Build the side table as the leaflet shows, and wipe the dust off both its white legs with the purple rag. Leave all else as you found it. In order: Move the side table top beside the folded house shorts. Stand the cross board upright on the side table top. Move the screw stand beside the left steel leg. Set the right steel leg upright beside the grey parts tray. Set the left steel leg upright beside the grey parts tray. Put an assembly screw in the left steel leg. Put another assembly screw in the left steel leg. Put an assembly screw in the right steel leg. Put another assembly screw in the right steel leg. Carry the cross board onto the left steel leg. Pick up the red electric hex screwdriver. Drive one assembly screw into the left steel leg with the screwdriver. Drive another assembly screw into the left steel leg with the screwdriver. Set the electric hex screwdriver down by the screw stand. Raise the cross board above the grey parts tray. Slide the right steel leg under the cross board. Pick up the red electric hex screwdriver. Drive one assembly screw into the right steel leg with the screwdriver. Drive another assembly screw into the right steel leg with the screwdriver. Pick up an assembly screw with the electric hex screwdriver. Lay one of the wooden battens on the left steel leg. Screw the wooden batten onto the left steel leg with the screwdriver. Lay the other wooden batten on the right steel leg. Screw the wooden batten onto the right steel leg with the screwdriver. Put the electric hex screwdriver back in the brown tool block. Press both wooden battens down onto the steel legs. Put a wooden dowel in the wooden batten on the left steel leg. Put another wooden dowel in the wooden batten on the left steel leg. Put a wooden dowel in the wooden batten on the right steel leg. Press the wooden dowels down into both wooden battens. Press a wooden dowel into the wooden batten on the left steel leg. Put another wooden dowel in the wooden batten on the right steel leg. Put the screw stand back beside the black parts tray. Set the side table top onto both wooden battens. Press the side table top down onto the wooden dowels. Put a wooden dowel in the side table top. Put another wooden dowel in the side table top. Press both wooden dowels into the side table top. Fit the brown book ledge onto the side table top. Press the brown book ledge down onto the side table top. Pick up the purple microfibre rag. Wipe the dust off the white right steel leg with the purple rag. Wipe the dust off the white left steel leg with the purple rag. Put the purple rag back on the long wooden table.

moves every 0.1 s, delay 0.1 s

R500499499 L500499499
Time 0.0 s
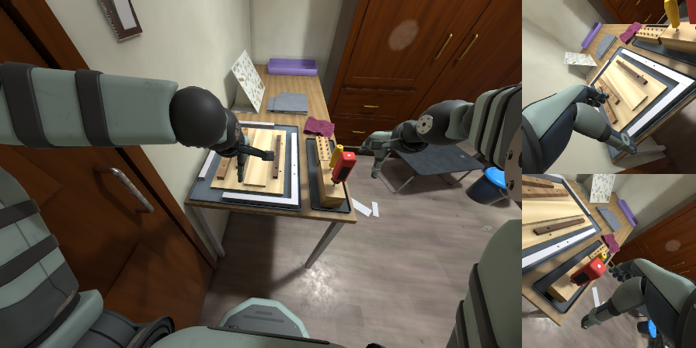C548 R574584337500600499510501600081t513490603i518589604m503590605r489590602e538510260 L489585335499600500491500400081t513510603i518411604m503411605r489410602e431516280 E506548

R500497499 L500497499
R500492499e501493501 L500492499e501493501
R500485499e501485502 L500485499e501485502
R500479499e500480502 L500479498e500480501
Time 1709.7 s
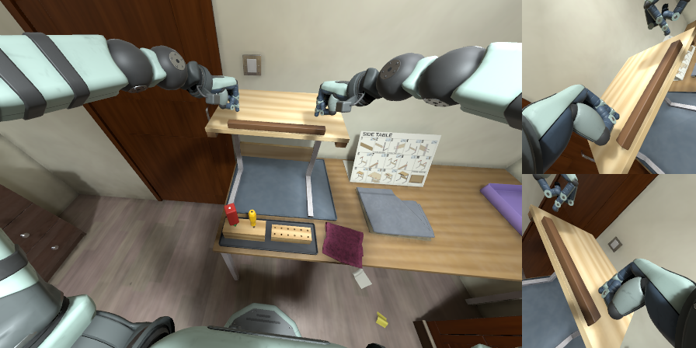C547 R540562362479594527465468588000t518536568i515537603m505536563r492534555e582514261 L484562370525594522449532420000t518463568i515463603m505464562r491466556e426515276 E506548

hold
hold
hold
hold
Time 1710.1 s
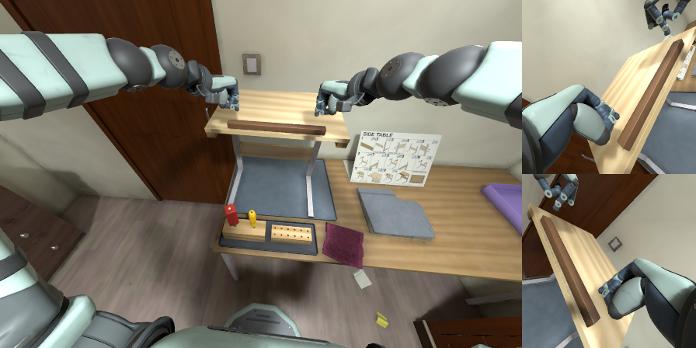C548 R540562362480594526465468588000t518536568i515537603m505536563r492534555e582514260 L484562369525594522449532420000t518463568i515463603m505464562r491466556e426515275 E506548

hold
hold
hold
hold
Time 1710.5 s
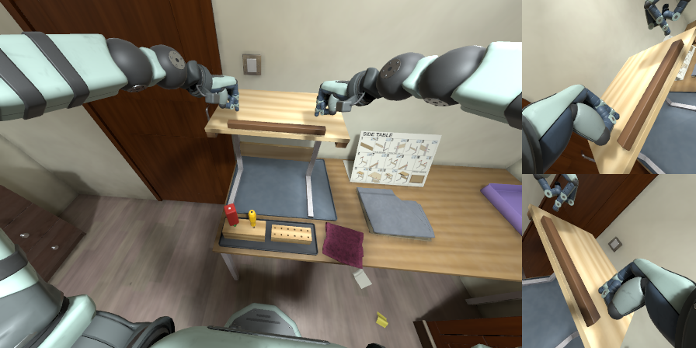C548 R540562362479594526465468588000t518536568i515537603m505536563r492534555e582514260 L484562369525594522449532420000t518463568i515463603m505464562r491466556e426515275 E506548

L500500498
L500500498
hold
hold
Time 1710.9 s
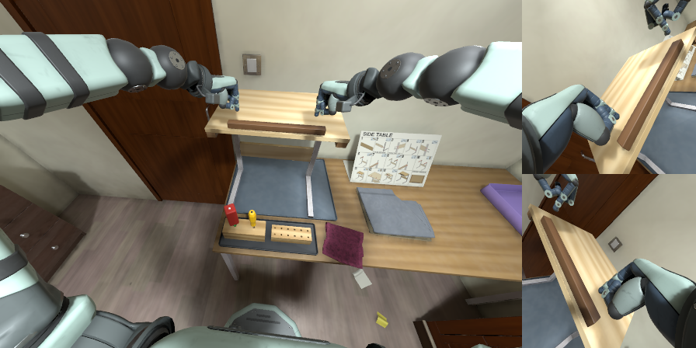C548 R540562362480594527465468588000t518536568i515537603m505536563r492534555e582514260 L484562369525594522449532420000t518463568i515463603m505464562r491466556e426515275 E506548

hold
R505501497 L499502495499501500500
R512503495 L497505489498502499500
R526506492499501500500 L493509477496504497500
R539510488498502501500 L489514465493506496500e471507489
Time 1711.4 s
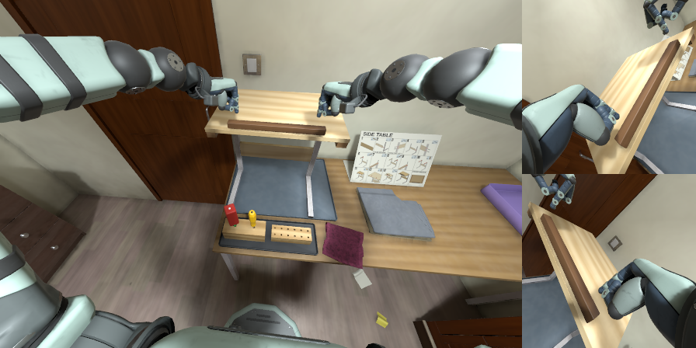C548 R543563361480594526465468588000t518536568i515537603m505536563r492534555e586515258 L483564366527594519448531420000t518463568i515463603m505464562r491466556e422515273 E506548

R548513485497502501500 L487518458491508495500
R553514485497502501500e530514487 L486520455491509495500
R554515485497502500500 L485520454490509494500
R555516485497502500500 L486521455490509494500
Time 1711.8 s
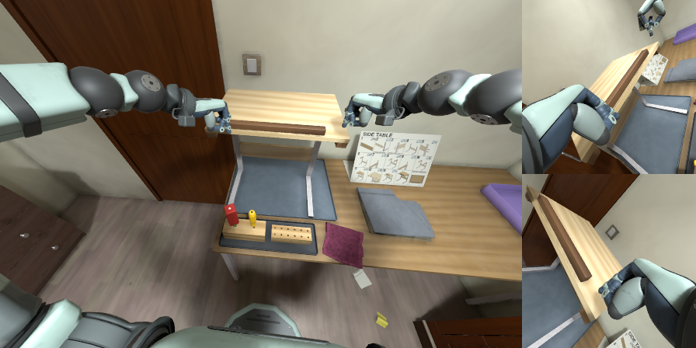C548 R565569355479595523468471590000t518536568i515537603m505536563r492534555e598520252 L477572348535593504441525423000t518463568i515463603m505464562r491466556e407521266 E506548

R554516485497502500500 L485521460491508496500
R550516486498502500500 L484521468493506498500e471523491
R536520489498502499500 L483521489497501501500e480520499
R517526492498503497500 L481522511502496505500e496507507
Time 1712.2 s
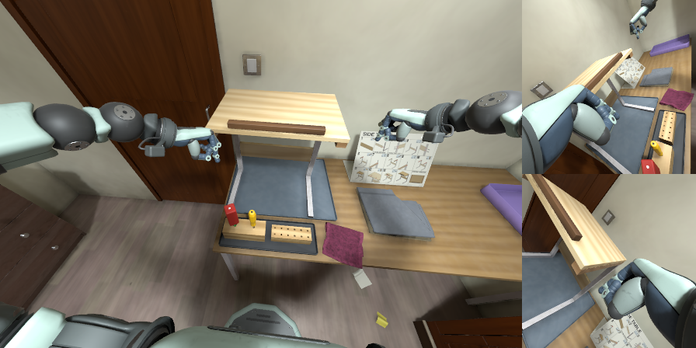C547 R587577350479596521471474592000t518536568i515537603m505536563r492534555e606525247 L471582333540591489435520427000t518463568i515463603m505464562r491466556e395529262 E506548

R493534497499504495500 L480522529506492509500
R474539501500504493500 L479523537508490511500
R466539502500503492500 L479523539509490511500
R467535502500503493500 L479522539509490511500
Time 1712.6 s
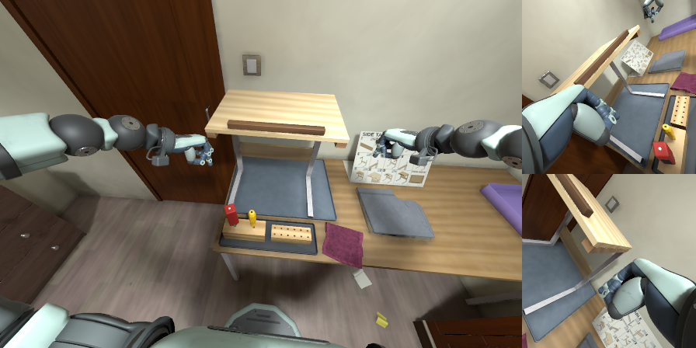C548 R582592349488597520474478594000t518536568i515537603m505536563r492534555e603524252 L461592346528596502441519421000t518463568i515463603m505464562r491466556e399528268 E506548

R476524500500502495500 L480521536508490510500
R487513499 L483518531508491509500
L490512521506494507500
R500500498 L495505510503497504500
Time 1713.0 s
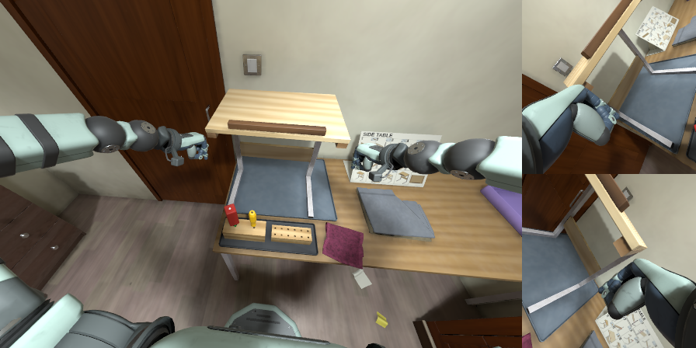C548 R574602349495598520475479595000t518536568i515537603m505536563r492534555e600523257 L453601361513598516449520416000t518463568i515463603m505464562r491466556e406527276 E506548

L498501503502498501500
hold
R499499499500501499500 L499500499500500500500
L500500499
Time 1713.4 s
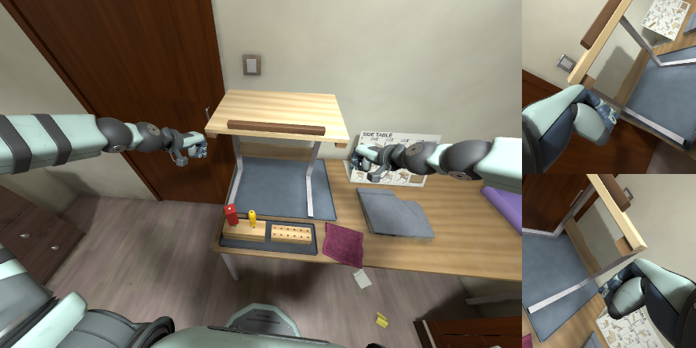C548 R574601349494598520475479595000t518536568i515537603m505536563r492534555e599523257 L452602364511598518451521415000t518463568i515463603m505464562r491466556e406528277 E506548

R500500499500500500500
hold
hold
hold
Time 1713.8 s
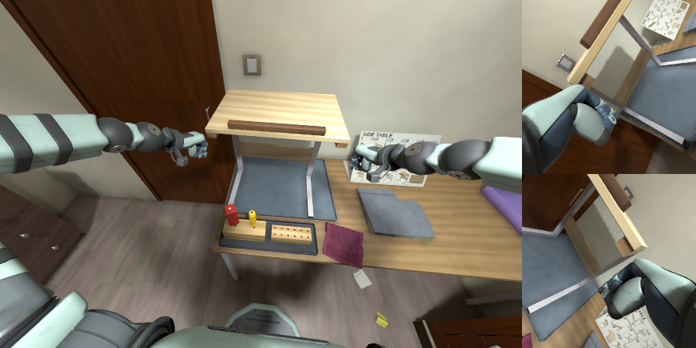C548 R574602349495598520475479595000t518536568i515537603m505536563r492534555e599523257 L452602364511598518451521416000t518463568i515463603m505464562r491466556e406528277 E506548

hold
hold
R501504498500501500500
R503511497500502500500
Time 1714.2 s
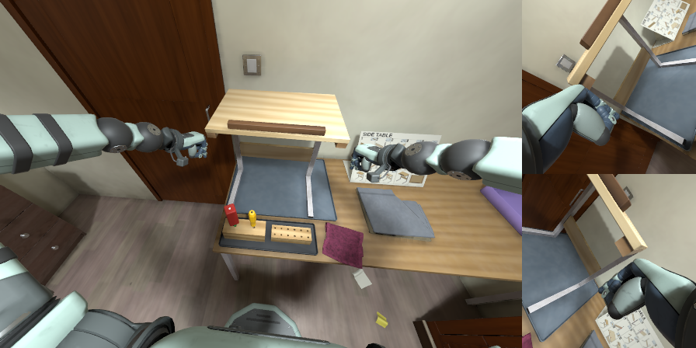C548 R574602349495598520475479595000t518536568i515537603m505536563r492534555e599523257 L452602364511598518451521416000t518463568i515463603m505464562r491466556e406528277 E506548

R507526494499505500500
R511541490499508500500e509517513
R514550489498509499500e511522517
R516554488498510499500
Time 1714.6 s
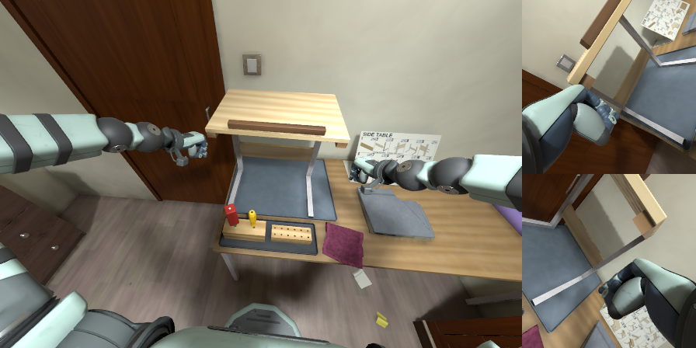C548 R579618346497598518485482597000t518536568i515537603m505536563r492534555e603530262 L452602364511598518451521416000t518463568i515463603m505464562r491466556e406528277 E506548

R516555488498511499500
R515556487498511500500
R515555488499510500500
R515555488498510500500
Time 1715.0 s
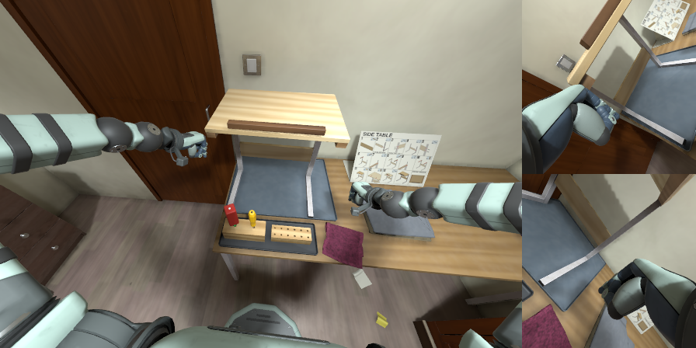C548 R586643341501599515501485599000t518536568i515537603m505536563r492534555e606542272 L452602364511598518451521416000t518463568i515463603m505464562r491466556e406528277 E506548

R516555487498510500500
R516554487498510500500
R516554488498510501500
R515554488498510501500e501546514
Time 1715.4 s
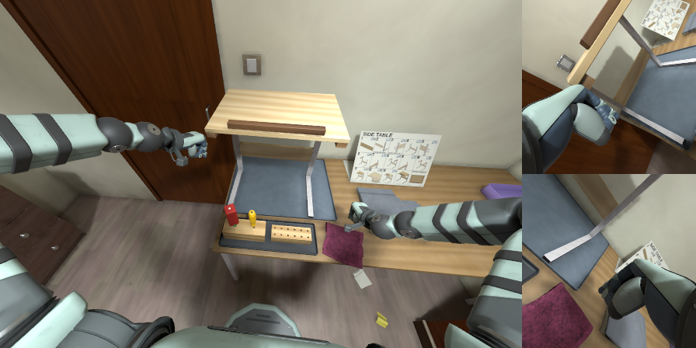C548 R593667336502599511517488598000t518536568i515537603m505536563r492534555e607559280 L452602364510598518451521416000t518463568i515463603m505464562r491466556e406528277 E506548

R514551488498509500500
R513545489499508500500
R508531493500506500500
R504516495500503500500
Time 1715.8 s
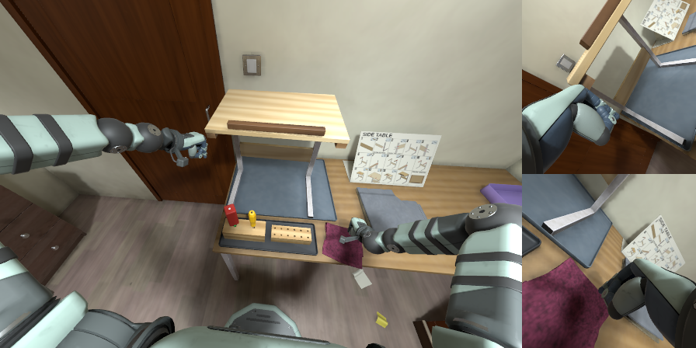C548 R598687332503600509528491595000t518536568i515537603m505536563r492534555e606575284 L452602363510598518451521416000t518463568i515463603m505464562r491466556e406528277 E506548

R502505498500501500500
hold
hold
R500499499
Ri499505502
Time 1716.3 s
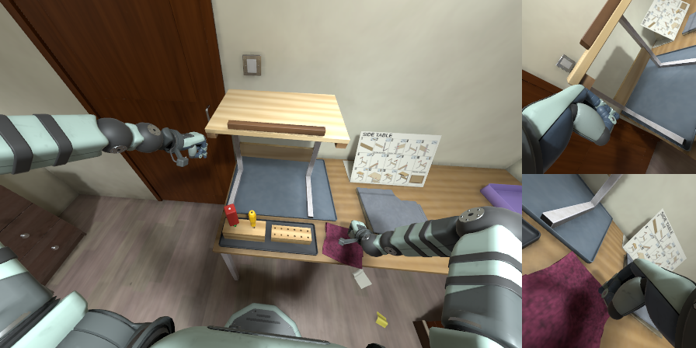C548 R599689332503600509529491595000t518536568i515537603m505536563r492534555e606577284 L452602364511598518451521416000t518463568i515463603m505464562r491466556e406528277 E506548

Rt499501506i498512503m500500503r500500501
Rt498493525i498526505m499504519r499499512
Rt496473535i500538502m498524536r498507532
Rt496457528i504540498m499544537r497537544
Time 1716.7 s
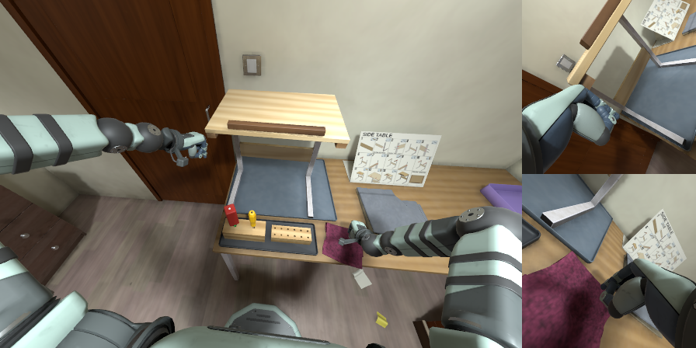C548 R599689332503600509529491595008t516530592i513561608m504541583r492532570e606577284 L452602364511598518451521416000t518463568i515463603m505464562r491466556e406528277 E506548

Rt497461512i504528496m499544522r498551534
Rt499476500m500527506r499545514
Rt500490498m500515500r501524500
Rt500496499r500511498
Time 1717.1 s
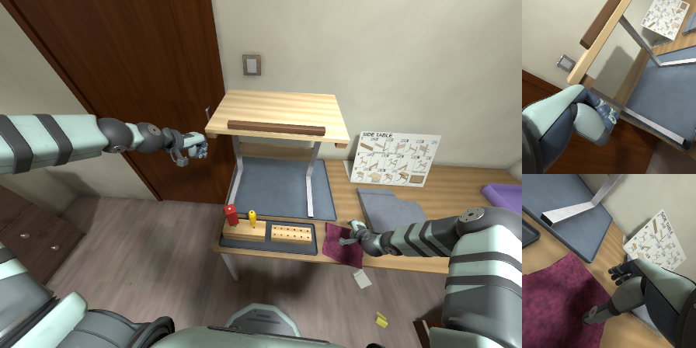C548 R599689332503600509529491595080t513492604i517588605m503583605r489583604e606577284 L452602364510598518451521416000t518463568i515463603m505464562r491466556e406528277 E506548

Rm500505500r500505499
Rt500504501i501498501m500498500r500500499
R499502499i500495501m500496500r500496500
R499506499t500504501i500495501m500495500r500495500
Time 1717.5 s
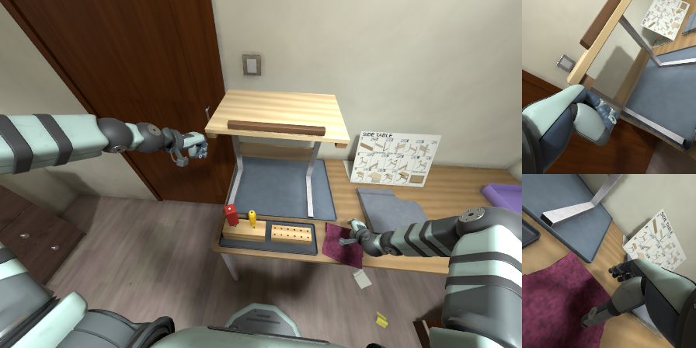C548 R599689332503600509529491595081t513493604i518586605m503587605r489587602e606577284 L452602364510598518451521416000t518463568i515463603m505464562r491466556e406528277 E506548

R499514500t500504500i500495500m500495500r500495500
R499520501t500507501i500498501m500499500
R499522500t500520501i500491501m500496500
R499520499t499501500i500499500m500499500
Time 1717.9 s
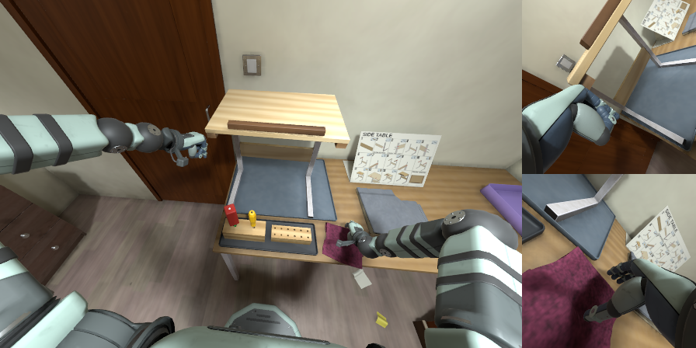C548 R599696332503600509529491595071t513499605i517582606m504583605r489583602e604582286 L452602364511598518451521416000t518463568i515463603m505464562r491466556e406528277 E506548

R499517499t500510500i500494500m500496500
R499513499t500490499i500505499m500501500
R500508499m500501500
R500506498t501490499
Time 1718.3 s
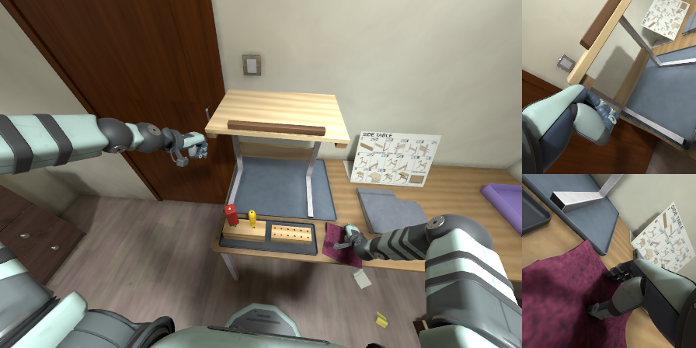C548 R599702333503600509529490595065t512503605i517580606m504581605r489582602e601589287 L452602364511598518451521416000t518463568i515463603m505464562r491466556e406528277 E506548

Rt501491499
R501506496t502491498
Rt503491498
R501506495500500500500t503491498
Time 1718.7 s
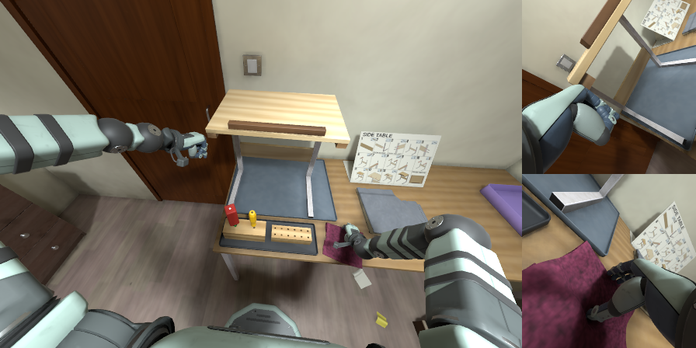C548 R599702333503600508529491595070t511500605i517582606m504582605r489582602e601589287 L452602364511598518451521416000t518463568i515463603m505464562r491466556e406528277 E506548

hold
Rt503493499
Rt504494499
Rt502500500m500499500r500498500
Rt501506501i500496500m500495500r500495500
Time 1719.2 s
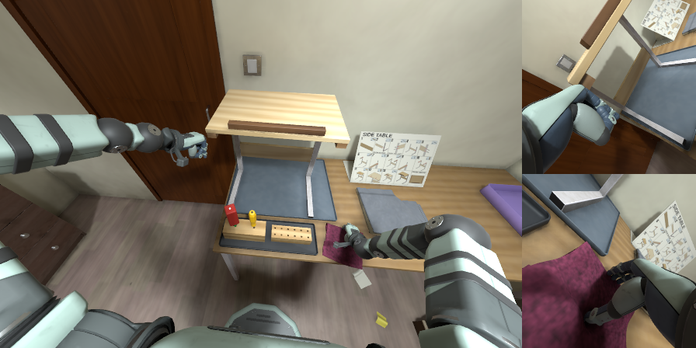C548 R599702333502600508529492595074t512495604i517582606m504582605r489582602e601589287 L452602364511598518451521416000t518463568i515463603m505464562r491466556e406528277 E506548

Rt501507501r500495500
Rm500495500r500495500
Rt501506501i500497500m500495500r500495500
Rt501506500i500497500m500495500r500495500
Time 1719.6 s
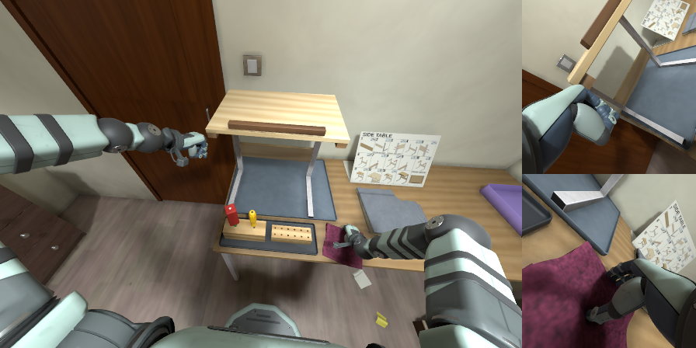C547 R599702333502600508529492595065t511498604i517577606m504576605r489575602e602589287 L453602364511598518451521416000t518463568i515463603m505464562r491466556e406528278 E506548

Ri500497500m500495500r500495500
Ri500497500m500495500r500495500
Rt501507501i500497500m500495500r500495500
Rt501507501i500497500m500495500r500495500
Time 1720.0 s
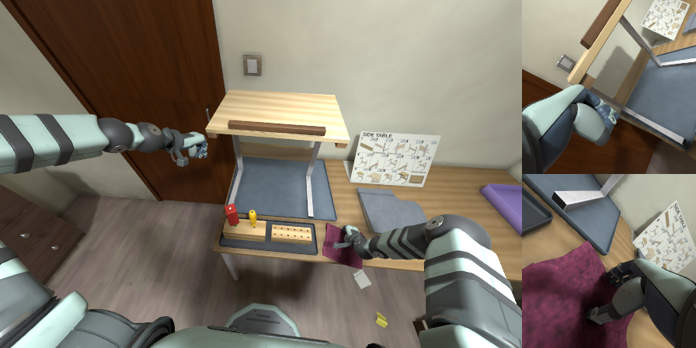C547 R598702333502600507529492595060t511499604i517574606m504570605r490570602e602589288 L453602364511598518451521416000t518463568i515463603m505464562r491466556e407528278 E506548

Ri500496500m500495500r500495500
Rm500495500r500495500
Ri500496500m500495500r500495500
Ri500496500m500495500r500495500
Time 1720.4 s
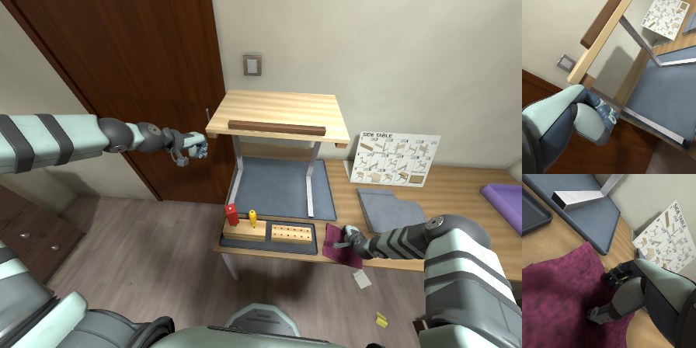C547 R598702333502600507529492595055t511499604i517570606m504564606r490563602e602589287 L453602364511598518451521416000t518463568i515463603m505464562r491466556e407528278 E506548

Ri500496500m500494500r500495500
Rt501502501i500495500m500494500r500495500
Ri501495500m500494500r500495500
Ri501494500m500494500r500495500
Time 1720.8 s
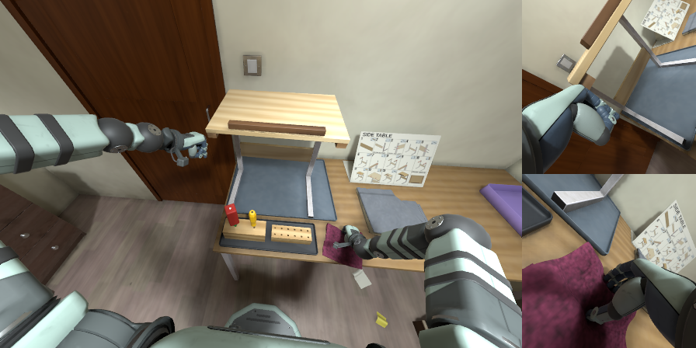C547 R598702333502600508529492595050t511498604i517564606m504558606r490557602e602589287 L453602364511598518451521416000t518463568i515463603m505464562r491466556e407528278 E506548

Rt501501500i500494499m500494499r500495500
Ri500494499m500494499r500495500
Ri500495500m500494500r500495500
Rm500495500r500495500
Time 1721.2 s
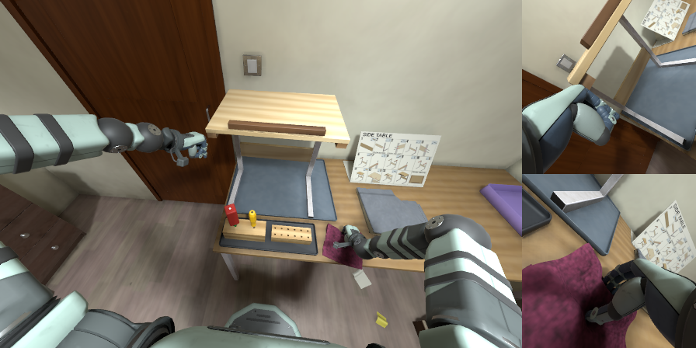C547 R598702333502600508529492595044t511498604i518557605m504551605r490551602e601589287 L453602364511598518451521416000t518463568i515463603m505464562r491466556e406528278 E506548

Ri500496500m500495500r500495500
Ri500495500m500494500r500495500
Ri500495500m500494500r500495500
Ri500495500m500494499r500495500
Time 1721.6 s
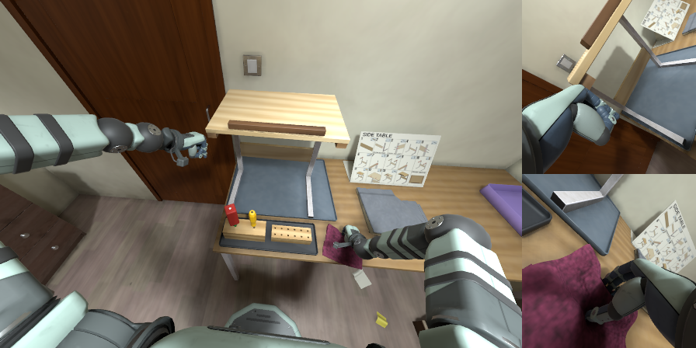C547 R598702333502600508529492595039t511498604i518553605m504546606r489545602e602589287 L453602364511598518451521416000t518463568i515463603m505464562r491466556e406528278 E506548

Ri500495500m500494499r500494500
Ri500495500m500494500
Ri500495500
Ri500495500
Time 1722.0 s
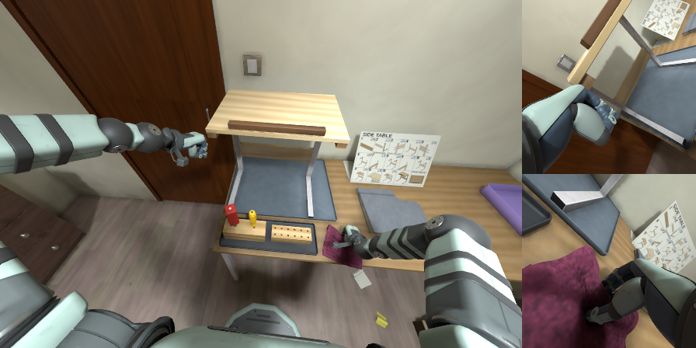C547 R599702333502600508529492595032t511498604i518546606m504539606r489539602e602589287 L453602364511598518451521416000t518463568i515463603m505464562r491466556e406528278 E506548

Ri500494499
Ri500494499
Ri500495499
Rt501512501i499496498m500498498
